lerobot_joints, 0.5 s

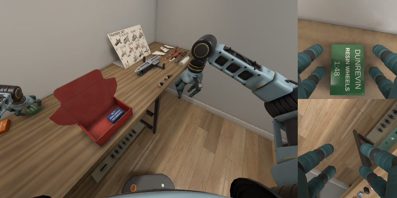R joints 85 49 -70 101 89 -105 -36, 483 -213 984, 1 2 -100, 6 100 2, 35, tips 18 -26 131, 19 26 131, -19 26 131, -19 -26 131. L joints 63 63 -63 46 54 -58 138, 549 704 852, 29 49 -82, 86 -51 0, 67, tips 19 42 131, 19 -41 131, -19 -42 131, -19 41 131. Torso joints 642. Base. Head -4 48. Camera 133 -3 1340, 66 -5 -75, -7 -100 0
{"right_j1.pos": 84.6, "right_j2.pos": 49.3, "right_j3.pos": -70.1, "right_j4.pos": 100.6, "right_j5.pos": 89.4, "right_j6.pos": -104.7, "right_j7.pos": -35.7, "right_grip.pos": 32, "right_thumb_x.pos": 18.4, "right_thumb_y.pos": -26.0, "right_thumb_z.pos": 130.9, "right_index_x.pos": 18.6, "right_index_y.pos": 25.6, "right_index_z.pos": 131.0, "right_middle_x.pos": -18.6, "right_middle_y.pos": 25.6, "right_middle_z.pos": 131.3, "right_ring_x.pos": -18.6, "right_ring_y.pos": -25.6, "right_ring_z.pos": 130.8, "left_j1.pos": 63.1, "left_j2.pos": 62.8, "left_j3.pos": -63.0, "left_j4.pos": 45.6, "left_j5.pos": 54.2, "left_j6.pos": -58.2, "left_j7.pos": 138.2, "left_grip.pos": 60, "left_thumb_x.pos": 18.7, "left_thumb_y.pos": 42.3, "left_thumb_z.pos": 131.4, "left_index_x.pos": 18.6, "left_index_y.pos": -41.4, "left_index_z.pos": 131.2, "left_middle_x.pos": -18.6, "left_middle_y.pos": -41.6, "left_middle_z.pos": 131.1, "left_ring_x.pos": -18.6, "left_ring_y.pos": 41.4, "left_ring_z.pos": 131.4, "t1.pos": 642.1, "forward.pos": 0.0, "left.pos": 0.0, "turn_left.pos": 0.0, "pan.pos": -3.8, "tilt.pos": 48.1}

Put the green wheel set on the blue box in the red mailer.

{"right_j1.pos": 84.6, "right_j2.pos": 49.3, "right_j3.pos": -70.1, "right_j4.pos": 100.6, "right_j5.pos": 89.4, "right_j6.pos": -104.8, "right_j7.pos": -35.7, "right_grip.pos": 32, "right_thumb_x.pos": 18.4, "right_thumb_y.pos": -26.7, "right_thumb_z.pos": 131.3, "right_index_x.pos": 18.6, "right_index_y.pos": 25.9, "right_index_z.pos": 130.9, "right_middle_x.pos": -18.6, "right_middle_y.pos": 26.0, "right_middle_z.pos": 130.9, "right_ring_x.pos": -18.6, "right_ring_y.pos": -25.0, "right_ring_z.pos": 130.9, "left_j1.pos": 62.9, "left_j2.pos": 61.5, "left_j3.pos": -62.9, "left_j4.pos": 43.0, "left_j5.pos": 53.9, "left_j6.pos": -56.8, "left_j7.pos": 137.4, "left_grip.pos": 61, "left_thumb_x.pos": 18.7, "left_thumb_y.pos": 42.5, "left_thumb_z.pos": 131.4, "left_index_x.pos": 18.6, "left_index_y.pos": -41.8, "left_index_z.pos": 131.2, "left_middle_x.pos": -18.6, "left_middle_y.pos": -42.0, "left_middle_z.pos": 131.1, "left_ring_x.pos": -18.6, "left_ring_y.pos": 41.8, "left_ring_z.pos": 131.4, "t1.pos": 642.1, "forward.pos": 0.0, "left.pos": -0.1, "turn_left.pos": 0.0, "pan.pos": -3.9, "tilt.pos": 48.1}
